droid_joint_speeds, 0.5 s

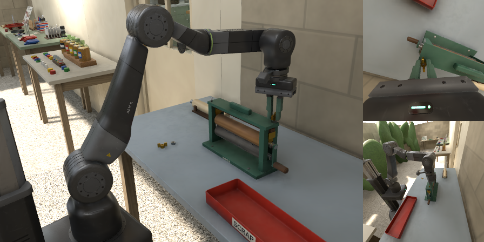R joints 17 37 58 0 85 -33, 589 -228 197, 0 0 -100, -27 96 0, 15. Torso joints 343. Base. Camera -257 -797 619, 59 71 -40, 75 -66 -6

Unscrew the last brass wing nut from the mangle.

[0.00, 0.00, 0.00, 0.00, 0.00, 0.00, 0.56, 0.000, 0.000, 0.000, 0.000]
